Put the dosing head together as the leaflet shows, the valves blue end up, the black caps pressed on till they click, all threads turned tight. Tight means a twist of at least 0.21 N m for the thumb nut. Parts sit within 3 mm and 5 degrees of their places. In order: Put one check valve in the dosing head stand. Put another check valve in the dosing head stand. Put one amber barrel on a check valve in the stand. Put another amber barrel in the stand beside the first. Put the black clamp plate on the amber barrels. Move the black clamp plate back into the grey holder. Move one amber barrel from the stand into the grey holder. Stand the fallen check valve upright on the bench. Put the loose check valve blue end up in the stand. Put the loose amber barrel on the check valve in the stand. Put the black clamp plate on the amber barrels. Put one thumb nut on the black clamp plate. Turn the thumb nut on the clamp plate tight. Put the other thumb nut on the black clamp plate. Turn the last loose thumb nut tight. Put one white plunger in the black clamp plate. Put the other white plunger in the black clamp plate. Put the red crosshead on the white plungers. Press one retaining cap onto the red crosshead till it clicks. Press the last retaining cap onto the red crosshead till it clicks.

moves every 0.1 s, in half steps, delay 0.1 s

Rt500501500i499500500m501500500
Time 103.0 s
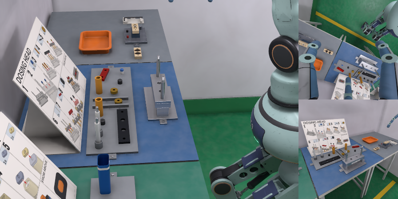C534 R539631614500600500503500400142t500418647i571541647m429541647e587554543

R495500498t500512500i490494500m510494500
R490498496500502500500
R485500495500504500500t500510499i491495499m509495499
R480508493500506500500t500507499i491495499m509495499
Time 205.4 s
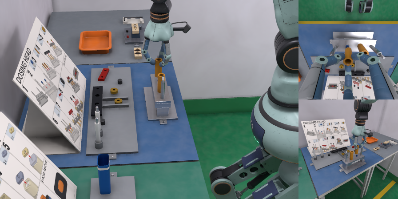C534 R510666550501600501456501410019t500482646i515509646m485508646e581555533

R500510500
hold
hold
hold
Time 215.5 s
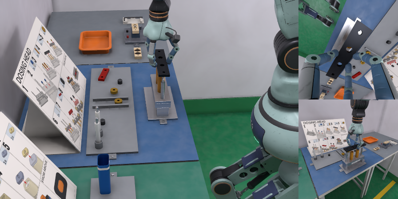C534 R508662544500600500400500491036t500464647i518511645m482511645e582555532

R500506500
R501506502
R500508500
R500510500
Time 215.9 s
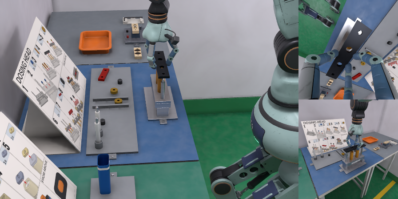C534 R508664544501600500400501491036t500464647i518511645m482511645e581555532

R500512500
R500514500
R500518500
R500516500
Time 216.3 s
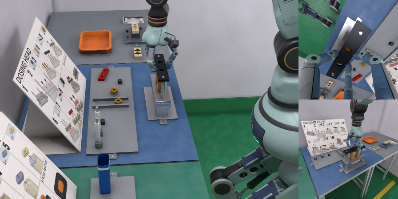C534 R508667544501600500400501491036t500464647i518511645m482511645e579556532

R500512500
hold
hold
R500500500
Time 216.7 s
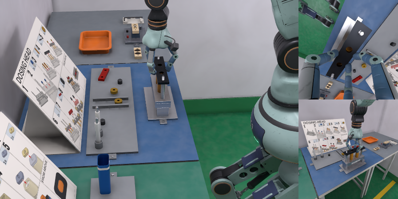C534 R508669544501600500400501491036t500464647i518511645m482511645e578557532

hold
Rt500509497i500496499m502495498
Rt500503500i500498500m500498500
Rt500499500i501500500m499500500
Rt500497500i503501500m497501500
Rt500495500i505502500m495502500
Rt500492500i516508501m483509501
Rt500495500m485508501
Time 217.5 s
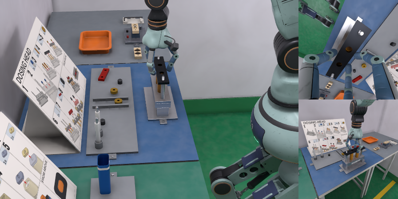C534 R508669544501600500400501491045t500459647i522513645m479513646e578557532

Rt500501500i510505501m490505501
Rt500505499
hold
hold
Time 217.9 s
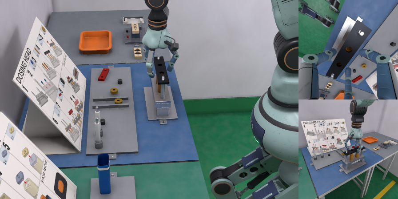C534 R508669544501600500400501491063t500459647i534519646m466519647e578557532

Rt500501500
hold
R500498500500498500500t500505500i495497500m506497500
R500478500500494500500t500511500i490495500m510495500
R494458502500488500500t500502500i497498500m504498499
R468458511500474500500t500505499i492496498m508495498
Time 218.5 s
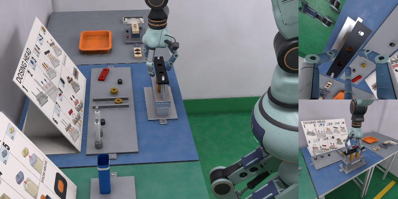C534 R508667544501600500401501489053t500465646i530517647m471517647e579556532

R438472523500458500500t500507498i491495497m509495497
R417508529500448500500t500504500i497498500m502499500
R413542531500446500500t500502501
R419562529500444500500t500500501i499499500m501499500
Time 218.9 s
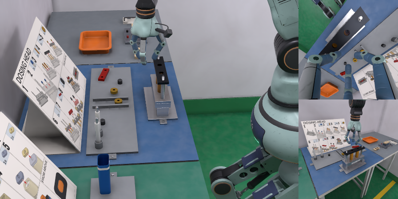C534 R496662548501600500408501461036t500472645i521513645m479512645e571559534

R423570527501444502500i501501501m499501501
R427576527501444502500t500502499i497498499m503498499
R434578524501446502500t500501500i502501501m498501501
R449574518499454503500t500500501
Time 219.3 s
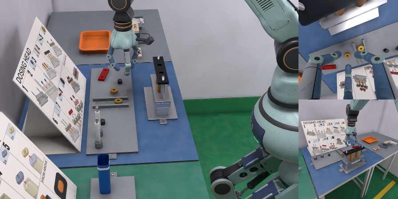C534 R479677554502600500432502427037t500472646i522513646m478513646e553572538

R464566512499462503500
R480550508501472502500
R489534505501480502500
R496518502501490502500
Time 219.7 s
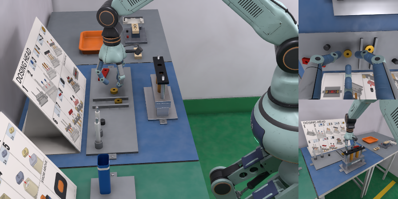C534 R470691557502600500456501410039t500472647i524514646m476514646e542583541

hold
hold
R501510497
R502522499501502502500
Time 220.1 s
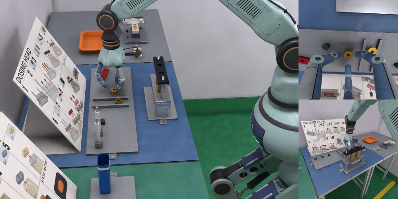C534 R470693558501600500460501408039t500472647i524514646m476514646e541584541

R500524500
R500520500
R500514500
R500512500
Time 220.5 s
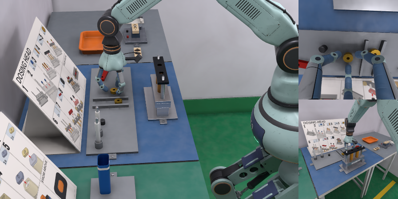C534 R470698557500600501460501408039t500472647i524514646m476514646e540586541

hold
hold
Rt500506500i496498500m504498500
hold
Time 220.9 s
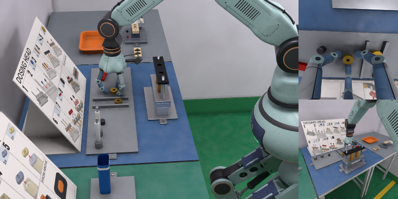C534 R470699557500600501460501408039t500472647i524514646m476514646e540587541

Rt500506500i496498500m504497500
Rt500506500i496497500m504497500
Rt500506500i496497500m504497500
Rt500506499i496497500m504498500
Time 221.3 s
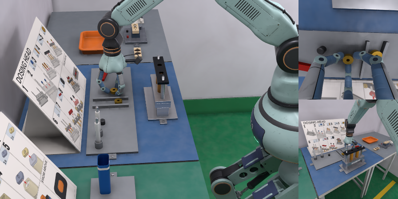C534 R470699557500600501460501408028t500479647i520511647m481511647e540587541

Rt500502499i499500500m501500500
Rt500506497i494497497m506496497
Rt500510495i489494494m511493494
Rt500512494i486492492m515491492
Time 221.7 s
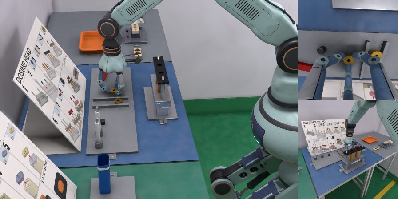C534 R470699557500600501460501408024t500482647i518510647m482511647e540586541

Rt500511495i487492493
Rt500509496i490493495m512493494
Rt500507497i492494496m510494495
hold
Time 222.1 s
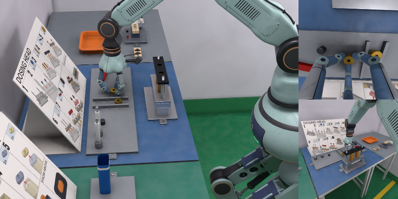C534 R470699557500600501460501408022t500483646i517510646m482510646e540587541

hold
R500484500500496500500t500508497i491495496
R504464500500490500500
R518450501500476500500
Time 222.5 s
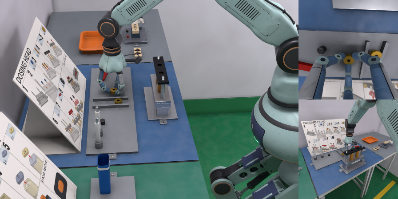C534 R470698557500600501461501408022t500482647i517510646m482510646e540586541

R532440504500458500500
R543434504500446500500
R552432505499440498500
R556434505501440497500t500510496i489493495m512493494
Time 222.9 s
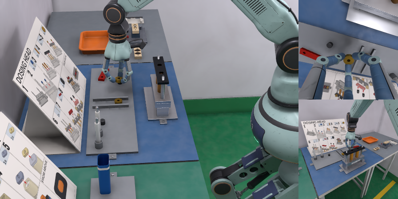C534 R476685558500600501489500401022t500483647i517510646m482510646e548576540

R559434506502440499500t500511495i488493494m513492493
R561436506499438498500i487492494m514492493
R561438508499438498500i487492493
R564442509499438498500
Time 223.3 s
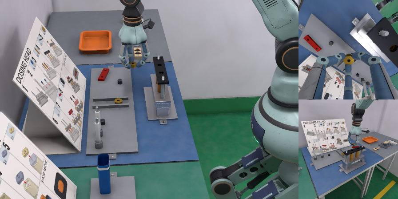C534 R489671559500600501534501406022t500483647i517510646m483510646e562565539

R565446506501440497500
R562456505501446497500
R556470505499454498500
R539492506499466498500
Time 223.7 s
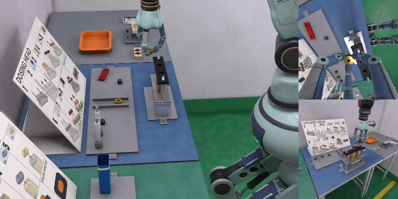C534 R503659561500600501572501430022t500483647i517510646m483510646e577557536

R526510505500474500500t500509496i489494495m511492494
R512518502500486500500t500508497i491495496m509494496
R502514499501496497500
R498508501
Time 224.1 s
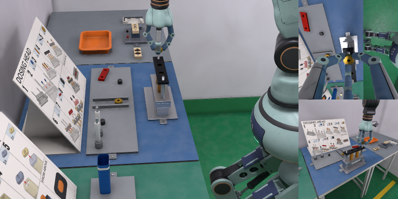C534 R509660562500600500584500446022t500483647i517510646m482510646e581555535

Rm510494495
R500500500
hold
hold
R500502500
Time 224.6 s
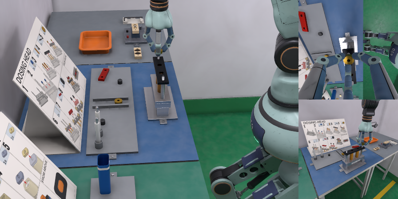C534 R509661562501600501584500446022t500483647i517510646m482510646e580556535

R500504500
R500506500
hold
R500504500
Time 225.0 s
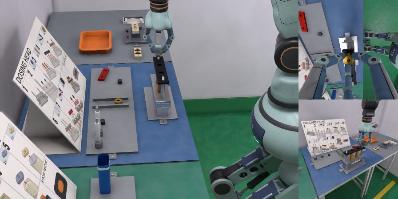C534 R509662562501600501584500446022t500483647i517510646m482510646e580556535

R500506500
R500508500
R500508500
R500508500
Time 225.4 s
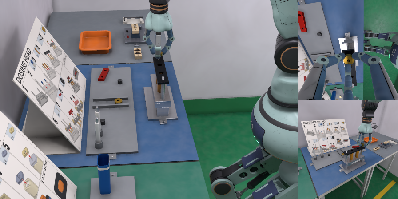C534 R509663562501600501584500446022t500483647i517510646m482510646e579556535

R500508500
hold
hold
R500502500498546501500
